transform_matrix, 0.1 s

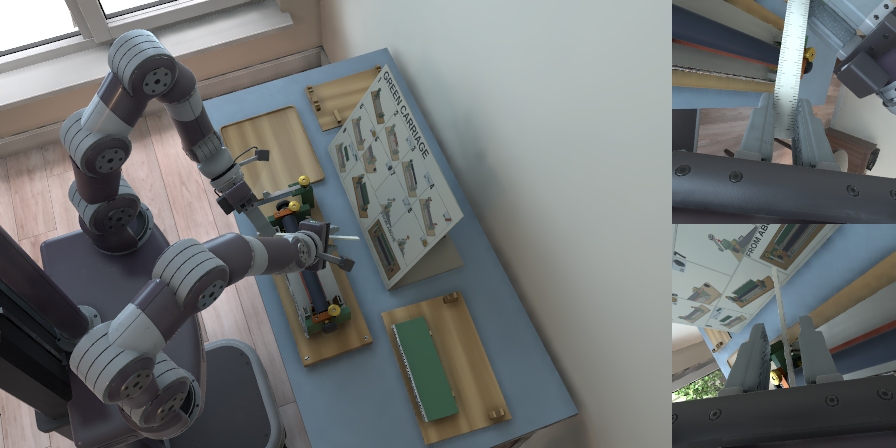R 460 54 168, 50 40 -77, -38 -69 -61, 30. L 336 101 200, 32 -69 -65, 3 -68 74, 21. Base. Camera 270 -590 1474, 14 45 -88, 94 -34 -2
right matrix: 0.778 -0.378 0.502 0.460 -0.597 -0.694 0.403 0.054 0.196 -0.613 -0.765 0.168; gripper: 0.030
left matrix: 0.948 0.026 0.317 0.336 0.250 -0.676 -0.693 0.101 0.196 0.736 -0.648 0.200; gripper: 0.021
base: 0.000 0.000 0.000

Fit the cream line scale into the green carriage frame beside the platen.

right matrix: 0.778 -0.378 0.502 0.459 -0.597 -0.694 0.403 0.055 0.197 -0.613 -0.765 0.168; gripper: 0.000
left matrix: 0.948 0.026 0.317 0.336 0.250 -0.676 -0.693 0.101 0.197 0.737 -0.647 0.200; gripper: 0.000
